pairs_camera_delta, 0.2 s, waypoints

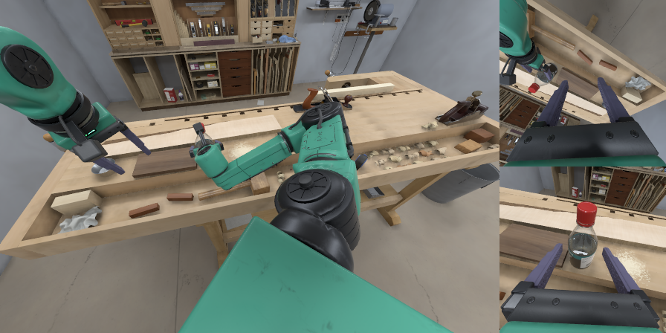R -172 -81 640, -32 -29 90, 93 -27 24, 80. L -273 -16 386, -3 40 92, -68 66 -31, 58. Camera 1483, 0 -65 -76

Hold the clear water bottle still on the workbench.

R: position x=-9 y=-1 z=+36 rotation rx=-0.1 ry=-0.1 rz=-0.1 grip=+1 | L: position x=+0 y=+0 z=+0
